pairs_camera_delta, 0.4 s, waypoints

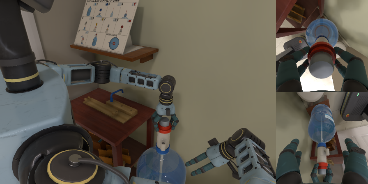R 253 269 685, -30 54 79, -83 26 -49, 112, tips 19 -66 131, 19 66 131, -19 66 131, -19 -66 131. L 127 164 847, 1 89 46, 99 -7 11, 57, tips 19 36 131, 19 -37 131, -19 -37 131, -19 37 131. Base. Camera 1453, -1 -89 -46

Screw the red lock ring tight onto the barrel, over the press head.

R: position x=+0 y=+0 z=+0 | L: position x=+1 y=+2 z=+0 rotation rx=+0.1 ry=+8.8 rz=+4.7 grip=+11 thumb thumb_x=+0 thumb_y=+7 thumb_z=+0 index index_x=+0 index_y=-6 index_z=+0 middle middle_x=+0 middle_y=-6 middle_z=+0 ring ring_x=+0 ring_y=+6 ring_z=+0
